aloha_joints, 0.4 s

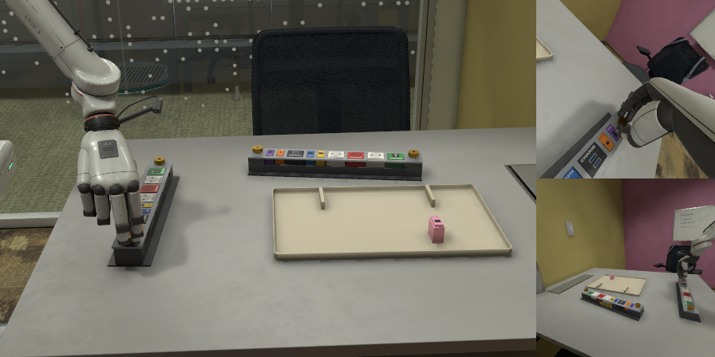R joints 17 12 131 -75 43 104, 476 -244 67, 0 0 -100, 17 -99 0, 17, tips 21 48 176, 34 86 178, 9 85 177, -14 57 88, -30 57 79. Torso joints 451. Base. Camera 624 -1525 741, 9 91 -41, 99 -11 -2
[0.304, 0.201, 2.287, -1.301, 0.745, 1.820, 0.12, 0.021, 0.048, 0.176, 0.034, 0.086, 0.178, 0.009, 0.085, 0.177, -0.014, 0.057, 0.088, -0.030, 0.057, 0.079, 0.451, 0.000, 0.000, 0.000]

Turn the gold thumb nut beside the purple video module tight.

[0.252, 0.408, 1.977, -1.063, 1.298, 1.949, 0.01, 0.022, 0.060, 0.173, 0.033, 0.080, 0.176, 0.009, 0.080, 0.175, -0.014, 0.058, 0.083, -0.030, 0.058, 0.075, 0.451, 0.000, 0.000, 0.000]
